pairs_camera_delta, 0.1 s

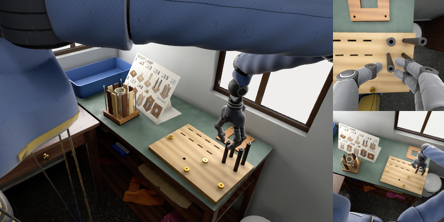R 269 133 1071, -2 85 53, 63 42 -65, 28, tips 0 -26 177, 15 24 178, -15 24 178. Camera 1611, 5 -83 -56

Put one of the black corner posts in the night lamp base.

position x=+0 y=+0 z=+0 grip=-9 thumb thumb_x=+0 thumb_y=+5 thumb_z=+0 index index_x=+0 index_y=-6 index_z=+0 middle middle_x=+0 middle_y=-5 middle_z=+0
